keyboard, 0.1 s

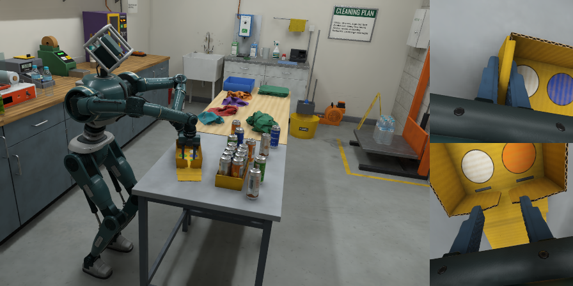R -86 764 1618, 0 100 -1, 100 0 7, 45. L -68 802 1881, 60 80 6, 9 1 -100, 9. Base. Camera 1659, 3 39 92, 100 -7 0

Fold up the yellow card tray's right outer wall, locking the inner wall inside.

L> x3
